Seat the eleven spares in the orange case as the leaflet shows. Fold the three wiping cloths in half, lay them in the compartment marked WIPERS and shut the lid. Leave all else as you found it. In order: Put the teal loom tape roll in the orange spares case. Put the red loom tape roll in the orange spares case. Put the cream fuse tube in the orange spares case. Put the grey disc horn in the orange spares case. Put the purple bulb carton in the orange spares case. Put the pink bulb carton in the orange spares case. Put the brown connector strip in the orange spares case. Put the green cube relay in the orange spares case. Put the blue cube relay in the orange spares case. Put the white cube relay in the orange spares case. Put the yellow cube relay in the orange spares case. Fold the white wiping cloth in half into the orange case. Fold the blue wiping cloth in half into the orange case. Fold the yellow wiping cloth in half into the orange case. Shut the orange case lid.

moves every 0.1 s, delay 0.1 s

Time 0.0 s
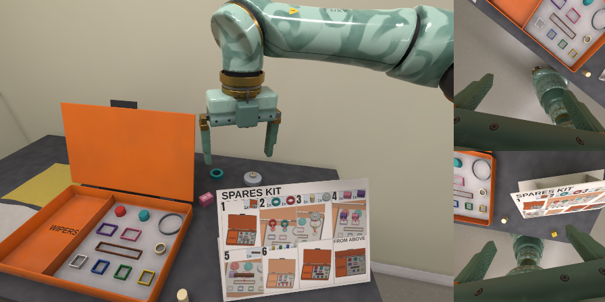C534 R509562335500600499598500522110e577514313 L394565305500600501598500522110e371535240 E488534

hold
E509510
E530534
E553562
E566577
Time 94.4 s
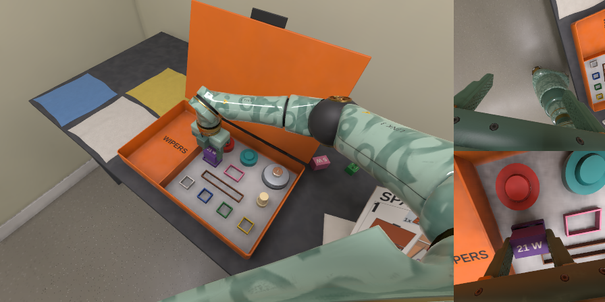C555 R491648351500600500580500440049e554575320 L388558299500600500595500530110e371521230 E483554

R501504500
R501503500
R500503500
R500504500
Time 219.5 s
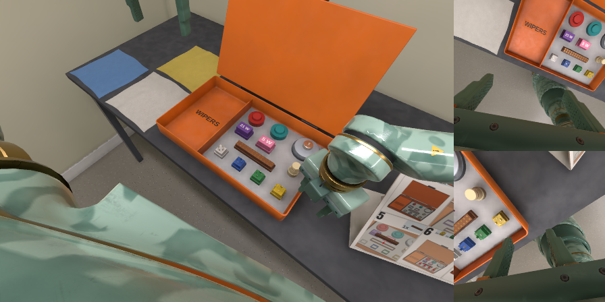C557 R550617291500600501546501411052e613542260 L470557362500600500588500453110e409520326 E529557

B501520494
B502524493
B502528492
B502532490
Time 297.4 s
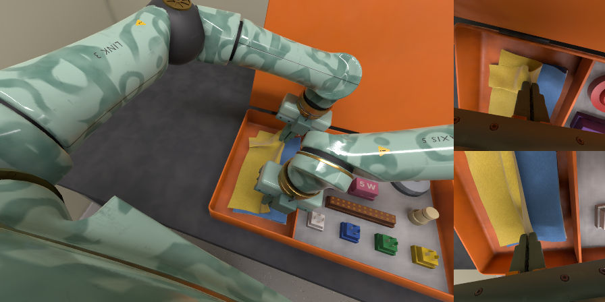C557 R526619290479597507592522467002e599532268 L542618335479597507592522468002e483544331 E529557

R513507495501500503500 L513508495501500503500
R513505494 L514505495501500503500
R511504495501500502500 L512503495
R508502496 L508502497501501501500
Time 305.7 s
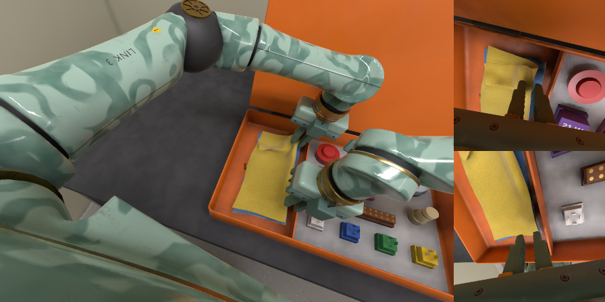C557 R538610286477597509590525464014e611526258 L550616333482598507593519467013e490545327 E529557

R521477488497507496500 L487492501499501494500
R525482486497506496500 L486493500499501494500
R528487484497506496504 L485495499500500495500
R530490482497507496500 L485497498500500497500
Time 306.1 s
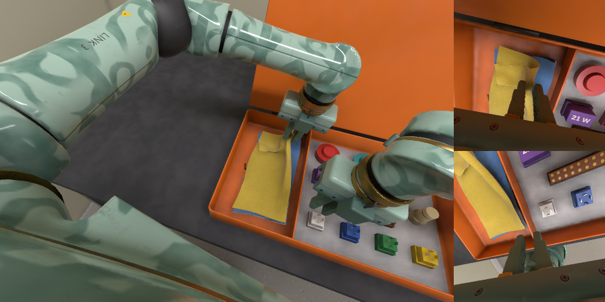C557 R548600281483598507587518454014e616517249 L544613333492599506594510466013e479542333 E529557

R531492482497507496509 L484499496500500498500
R531493482497506496500 L484500495501500498500
R531493481497506495508 L484501495501500498500
R531493481498506495500 L485501494500500497500
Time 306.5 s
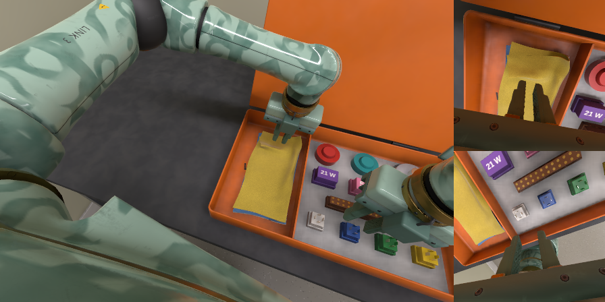C557 R562597274489599505583511445035e623514236 L537613332496600508594507466013e470541336 E529557

R531493482498506496509 L485501494500500497500
R530493483497506496500 L485501494501500498500
R527494484497506496508 L485502494501500498500
R523495486498505496500e507505475 L484502495500500497500
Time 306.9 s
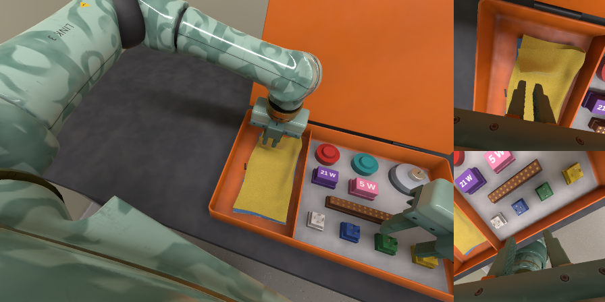C557 R575593266495600502578505437052e628512222 L530613329500600509594503466013e462541338 E529557

R518496489498504497508e507508479 L486501495500500498500
R514497492e504506484 L490501496500500499500
R509498495499501498500e502503492 L494501498501500499500
R504499497499501499500e501503497 L497500498
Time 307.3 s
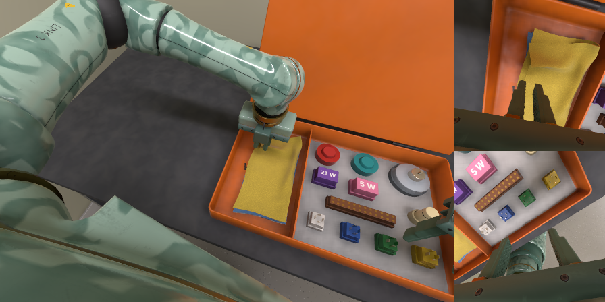C557 R583592262499600500575501433059e630514212 L525614327503600509594500466013e455542338 E529557

hold
hold
hold
L501503501
L502507502
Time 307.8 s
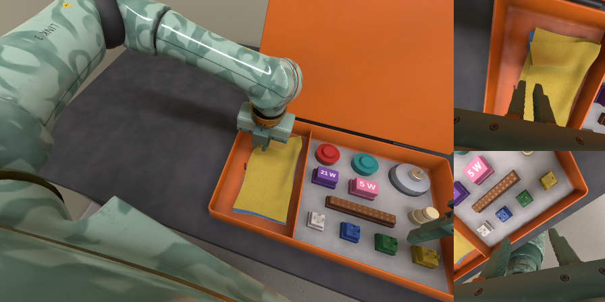C557 R583592261499600500574500433059e631515211 L525614327503599510594500466013e454542338 E529557

L504511502
L505513503
L505515503499500500500
L506514503
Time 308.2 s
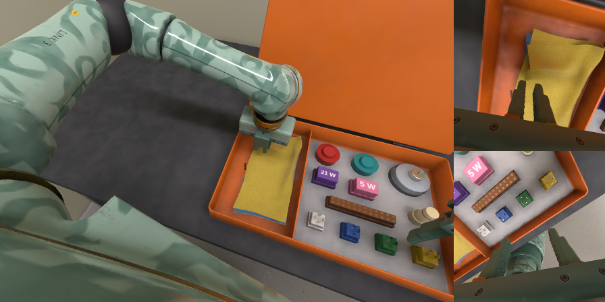C557 R583592261499600500574500433059e631515211 L526619328503600509594500466013e456545338 E529557

L505511503
L503507503
L503504505
L503502506
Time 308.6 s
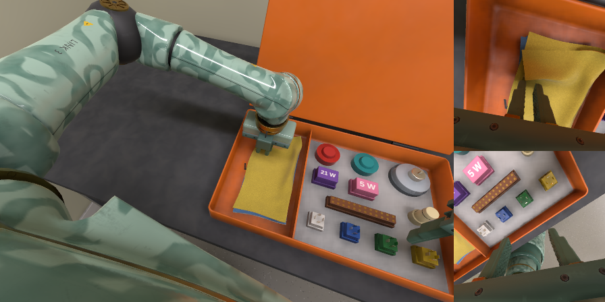C557 R583592261499600500574500433059e631515211 L528624330503600509594500467013e458548337 E529557

L502501507
L502501507
L503501508
L503500507
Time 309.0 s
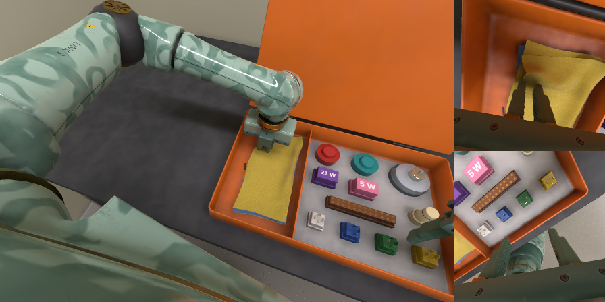C557 R583592261499600500574500433059e631515211 L530625333503600509594500466013e459549337 E529557

L502500507
L502500507
L503499508
L503499507
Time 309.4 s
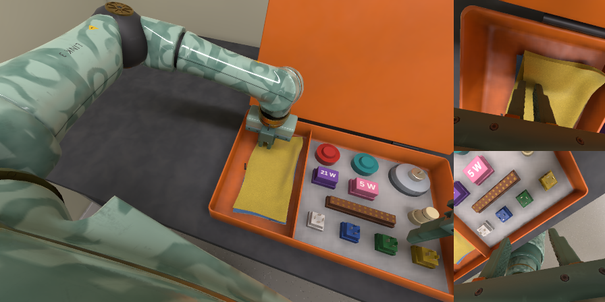C557 R583592261499600500574500433059e631515211 L531625336503600509594500466013e460550337 E529557

L502500507
L502500507
L503500507
L503499506
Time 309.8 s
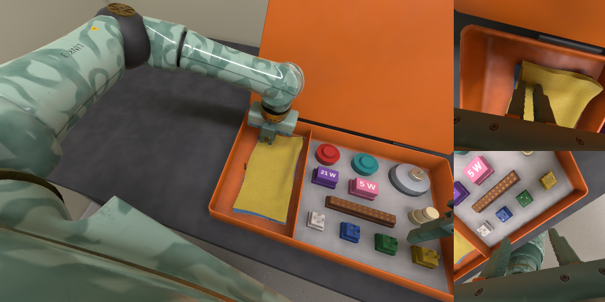C557 R583592261499600500574500433059e631515211 L532625340503600509594500466013e461550337 E529557

L501495504
L499489502
L497484500
L496480499
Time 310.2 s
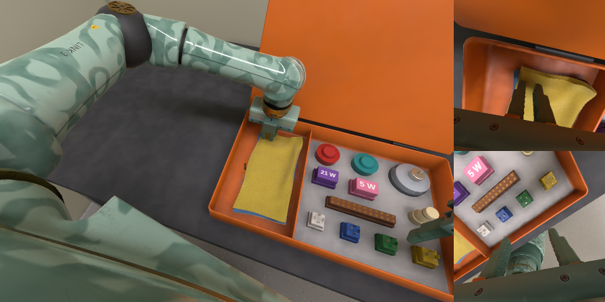C557 R583592261499600500574500433059e631515211 L533623342503600509594500466013e461549337 E529557

L494479497
L491480495
L489481494
L489481494
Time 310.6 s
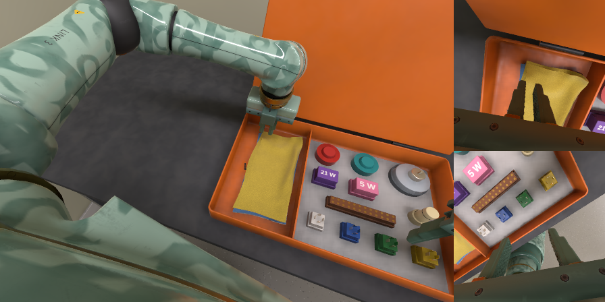C557 R583592261499600500574500433059e631515211 L530614340504600509594500466013e457543338 E529557

L489481494
L489482493
L491485495
L494490497
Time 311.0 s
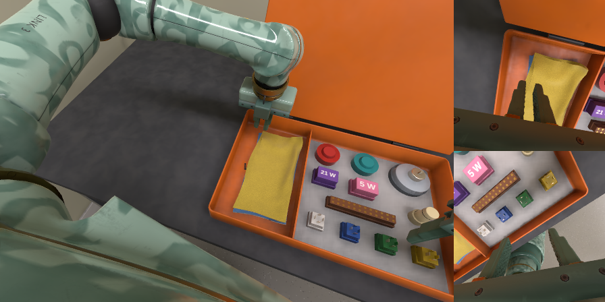C557 R583592261499600500574500433059e631515211 L525606338504600509594500466013e452538339 E529557

L497495498
hold
hold
E498498
E486481
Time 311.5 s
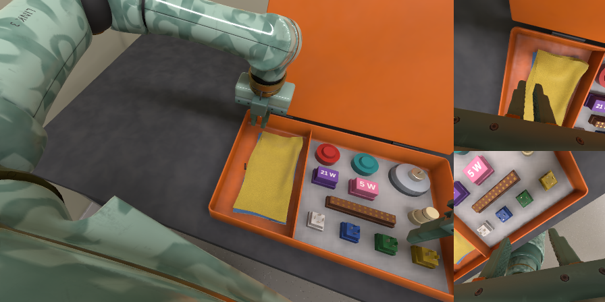C557 R583592261499600500574500433059e631515211 L523603337503600509594500466013e450536339 E529557

E466452
E444423
E433408
E437414
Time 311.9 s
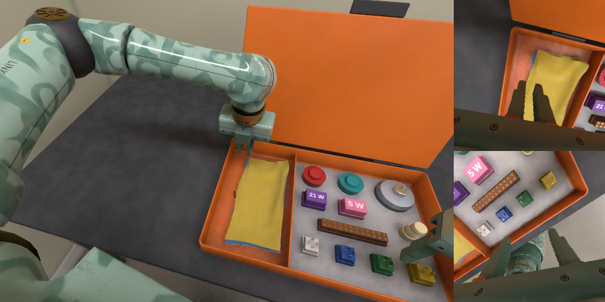C548 R579595268499600499582500442059e633518224 L511606336502600509598500478013e438539329 E522548

E457441
hold
hold
hold
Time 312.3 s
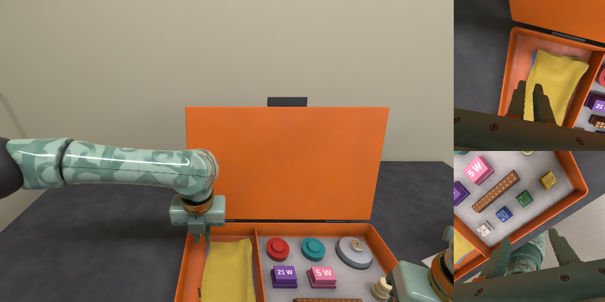C531 R569601282499600499592500461059e631524250 L488612333500600509600500500013e419545310 E509531

hold
hold
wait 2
B499501496
B498502489
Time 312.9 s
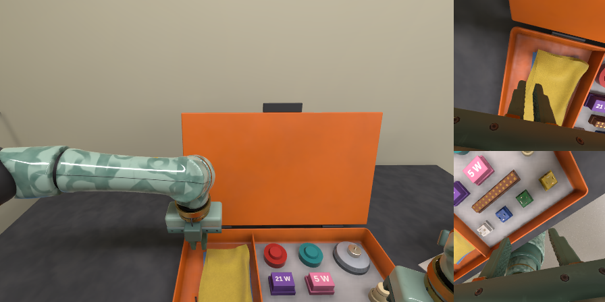C530 R569601282499600499593500462059e631524251 L487613333500600509600500501013e418545309 E509530

B497504481
L500499499 B496506472
B494508463
B493509455
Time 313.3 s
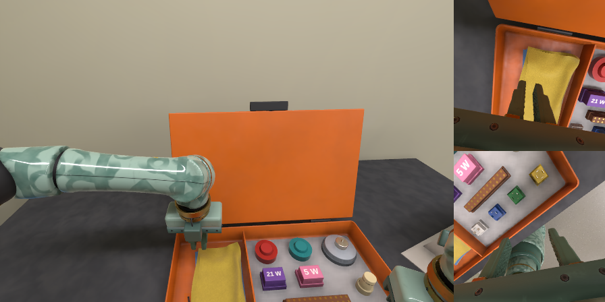C530 R569601282499600499593500462059e631524253 L487613333500600509600500501013e417545308 E509530

B492510448
B491512442
B490514436
B490515431
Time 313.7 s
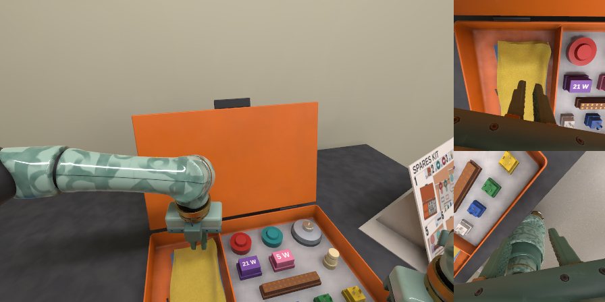C530 R569601282499600499593500462059e630524254 L487613333500600509600500501013e416545308 E509530

B490515427
B489516424
B488516421
R499499499 B488517420
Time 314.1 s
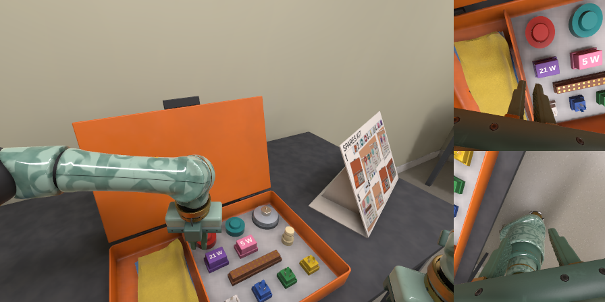C530 R569601282499600499593500462059e630524255 L487613333500600509600500501013e415545307 E509530

B488517420
B488516421
B489516423
B489516426
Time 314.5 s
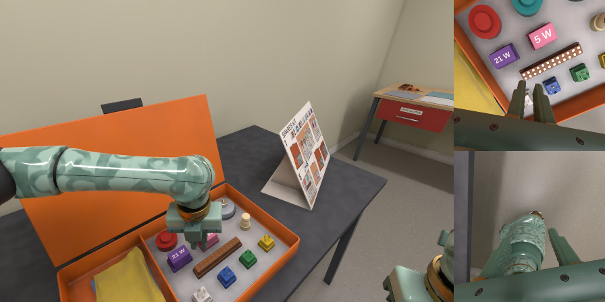C530 R569601282499600499593500462059e630524255 L487613333500600509600500501013e416545308 E509530

B490515430
B490514435
B491512440
B492511446
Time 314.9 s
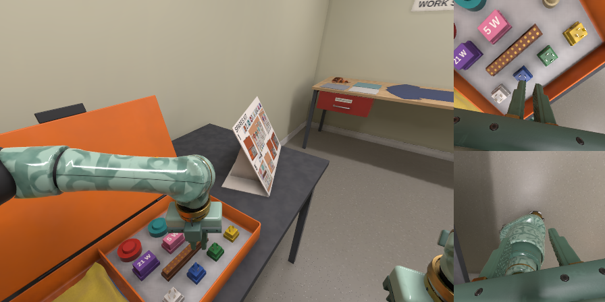C530 R569601282499600499593500462059e631524254 L487613333500600509600500501013e416545308 E509530

B493509454
B494508462
B495506469
B496505478
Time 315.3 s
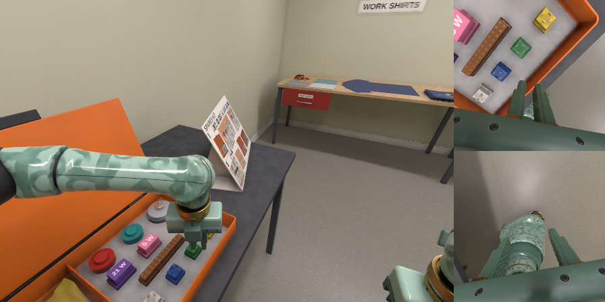C530 R569601282499600499593500462059e631524253 L487613333500600509600500501013e417545309 E509530

B498503487
hold
hold
hold
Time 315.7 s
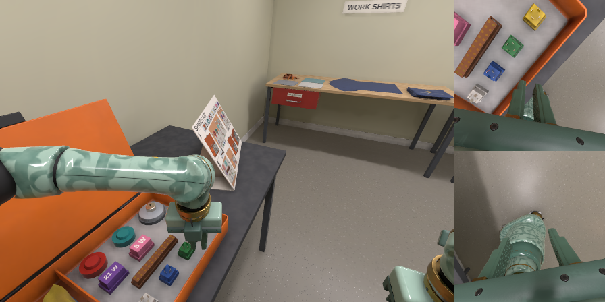C530 R569601282499600499593500462059e631524251 L487613333500600509600500501013e418545310 E509530

hold
hold
E510503
E536510
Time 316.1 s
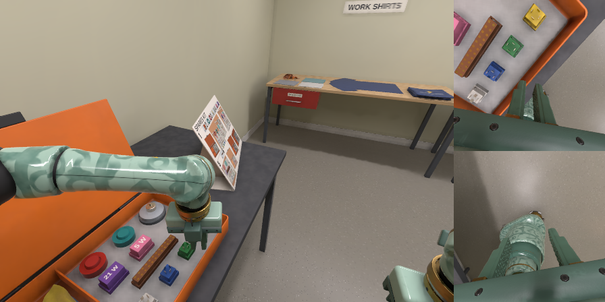C530 R569601282499600499592500462059e631524251 L487613333500600509600500500013e418545310 E509530

E566520
E588526
E590527
E569520
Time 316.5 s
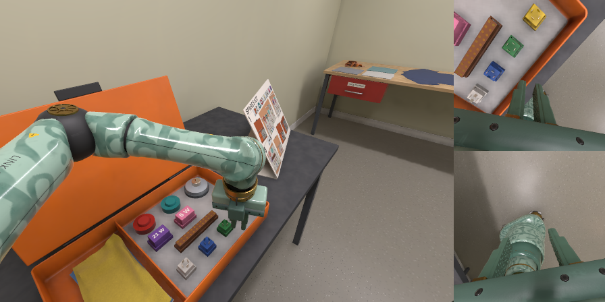C535 R581599262499600499578500438059e632522215 L517611334503600509596500473013e444543331 E525535

hold
hold
hold
hold
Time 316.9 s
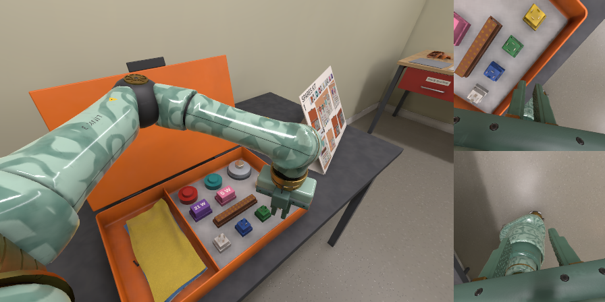C538 R586598248499600500566500425059e627521192 L535610330504600508590500456013e463542340 E535538

hold
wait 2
L497494502
L493488504501501500500
L490481507501502501500
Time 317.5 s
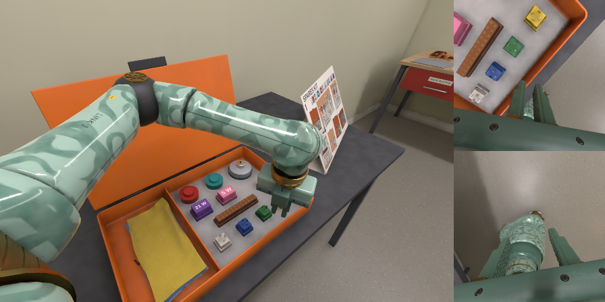C538 R586598248499600500565500424059e627521192 L535608331504600508589500455013e463542341 E536538

L487475509501503501500
L483468512501504501500
L480464514501504502500
L479462515501504502500
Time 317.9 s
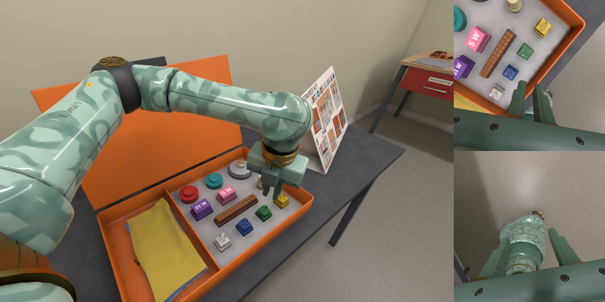C538 R586598248499600500565500424059e627521192 L528596335504599510587502451013e456535341 E536538

L479461515501504502504
L480461515501504502500
L480461515502504501500
L479461515502504501500
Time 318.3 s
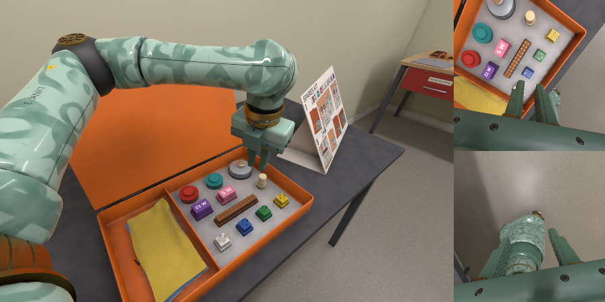C538 R586598248499600500565500424059e627521192 L519579342502599512584505445017e447527339 E536538

L479461515502504502504
L479461515501504502500
L479462515501504502500
L477464516502504502500
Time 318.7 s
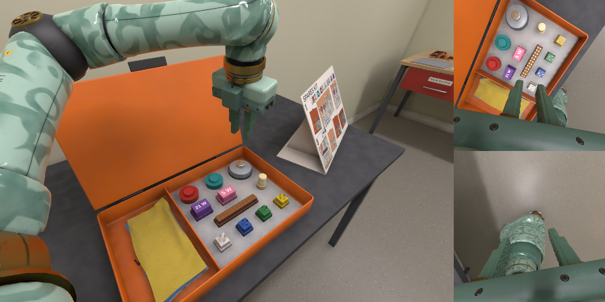C538 R586598248499600500565500424059e627521192 L510562349501599514580507440021e439520336 E536538

L475465518502504502505
L474467520501504502500
L473470521502505502500
L472472522502505502500
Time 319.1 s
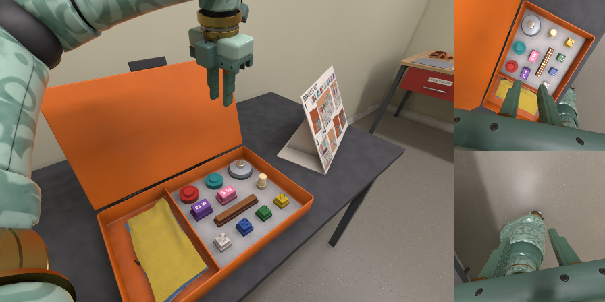C538 R586598248499600500565500424059e627521192 L499546357500599516575510435026e432515332 E536538

L470474524502504502504
L469478525502504502500
L468481526502504502500e490494493
L466484527502505502500e489495493
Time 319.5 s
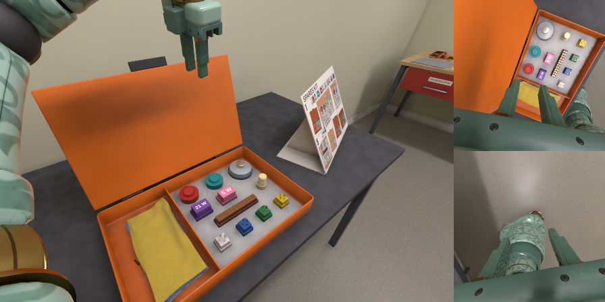C538 R586598248499600500565500424059e627521192 L485536368499598518570514430030e427513330 E536538

L466486527502505502504e491497495
L466489528502504502500e494500497
L465492530502504502500
L465494530502504502500
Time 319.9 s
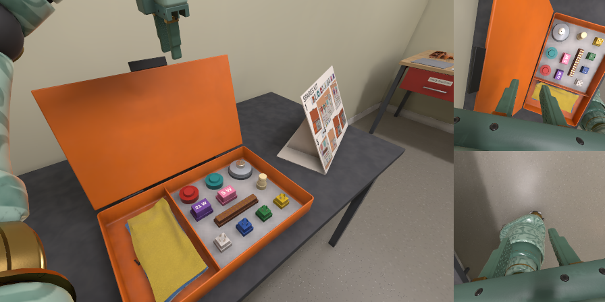C538 R586598248499600500565500424059e627521192 L470530380498598520565517425034e423511327 E536538

L466495529502503501500
L470497525502503501500
L475498521502503502500
L482498516
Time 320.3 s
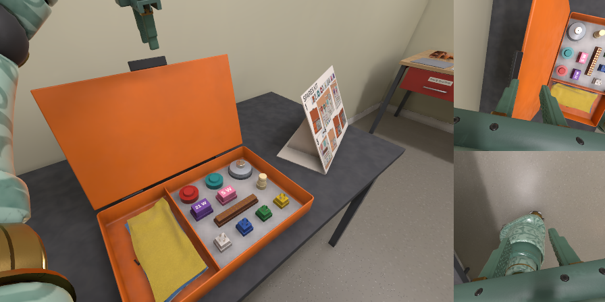C538 R586598248499600500565500424059e627521192 L456528392498597522560519422034e423513328 E536538

L488498511501501501500
L494498505
L498500501
hold
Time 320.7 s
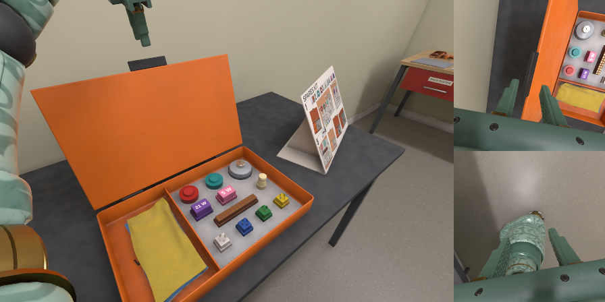C538 R586598248499600500565500424059e627521192 L451527396497597523558520421034e425514329 E536538

hold
hold
hold
Le498493496
Le497489494
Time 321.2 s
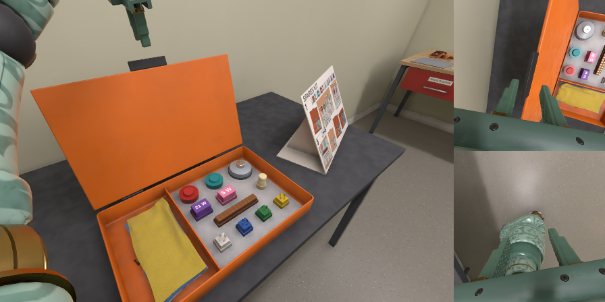C538 R586598248499600500565500424059e627521192 L451528396497597523559520422034e424514329 E536538

Le498490494
hold
hold
L500499500
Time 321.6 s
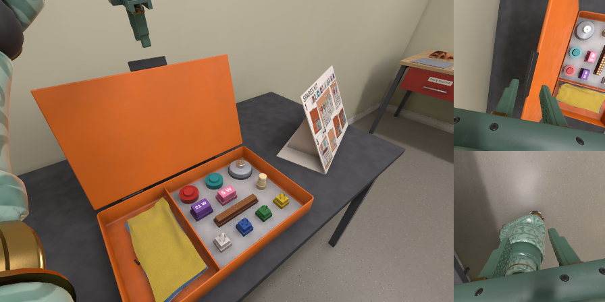C538 R586598248499600500565500424059e627521192 L451528396497597523559521422034e424510327 E536538

hold
hold
hold
L499504500
L499508501
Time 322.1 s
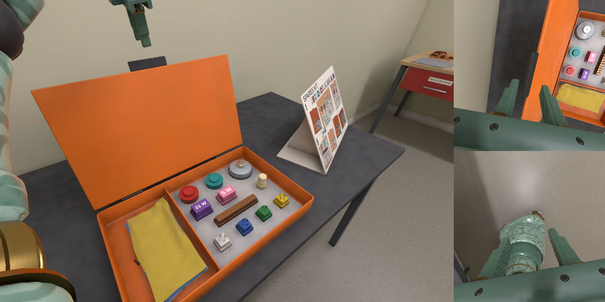C538 R586598248499600500565500424059e627521192 L451528396497597524559521422034e424510327 E536538

L498513501
L498516502
L498518502500501500500
L498518503
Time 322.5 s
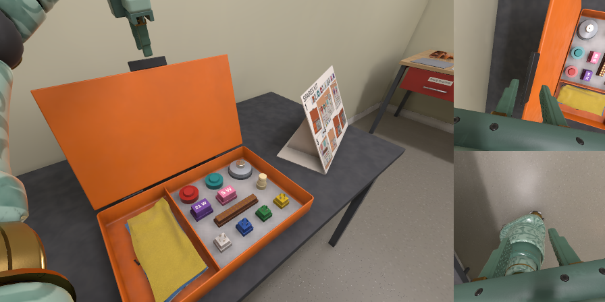C538 R586598248499600500565500424059e627521192 L451534397497597523558521422034e421514328 E536538

L499518503
L499517503
L499513503
L499509502
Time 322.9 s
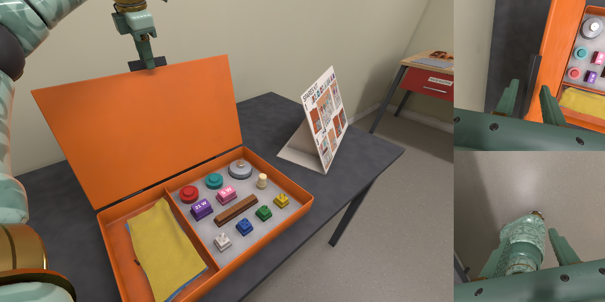C538 R586598248499600500565500424059e627521192 L450542399497597523558521421034e419518328 E536538

L500505501501500500500
hold
L500499499
hold
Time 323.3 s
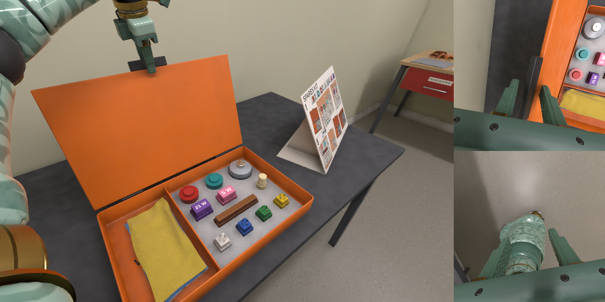C538 R586598248499600500565500424059e627521192 L450544399497597524558521421034e418520328 E536538

hold
L501499498
L502498496
L503497495500499500500
L503498495
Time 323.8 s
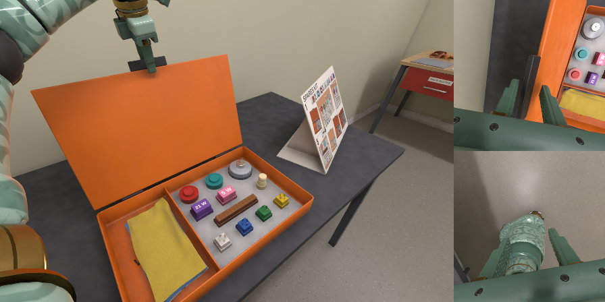C538 R586598248499600500565500424059e627521192 L451544398497597524558521421034e417520328 E536538

L503498495
L502498495500500501500
L503498495
L503497495
